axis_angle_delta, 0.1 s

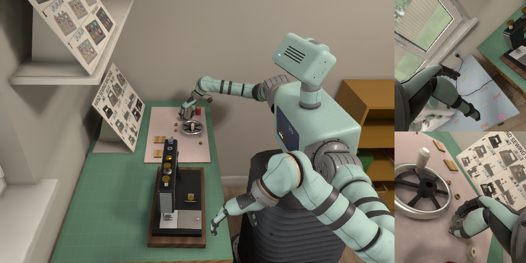R 373 -584 24, 0 0 -100, 99 17 0, 28, tips 13 20 104, 20 60 105, 5 60 105. L 413 362 343, 0 0 -100, -100 0 0, 81, tips 13 10 103, 18 -89 104, 3 -90 105. Base. Camera 604 809 966, -16 -79 -59, -98 18 3

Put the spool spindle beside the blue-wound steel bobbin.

right position: 0.0 0.0 0.3; gripper: 1.3; thumb: 0.0 0.3 -0.1; index: 0.0 -0.1 -0.1; middle: 0.0 -0.2 -0.1
base: 0.0 0.0 0.0
